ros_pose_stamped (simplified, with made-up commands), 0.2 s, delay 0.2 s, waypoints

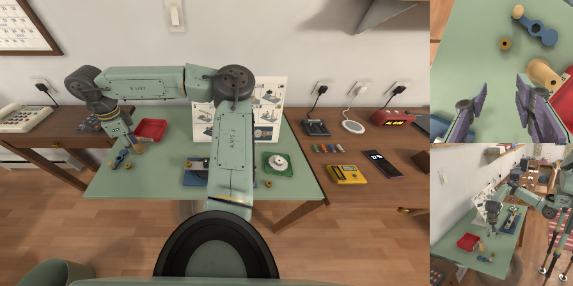R 580 325 122, 0 1 -100, 88 48 1, 40. Base. Head 1 49. Camera 234 1 542, 66 1 -75, 1 -100 0
pose: {position: {x: 0.5803, y: 0.3250, z: 0.1223}, orientation: {x: -0.512, y: -0.859, z: -0.004, w: 0.000}}
gripper: {position: 0.0403}
base: {forward: 0.0000, left: 0.0000, turn_left: 0.000}
head: {pan: 0.015, tilt: 0.854}

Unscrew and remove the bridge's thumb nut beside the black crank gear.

pose: {position: {x: 0.5666, y: 0.2534, z: 0.1333}, orientation: {x: -0.767, y: -0.642, z: 0.001, w: 0.000}}
gripper: {position: 0.0373}
base: {forward: -0.0003, left: -0.0001, turn_left: 0.000}
head: {pan: 0.013, tilt: 0.854}
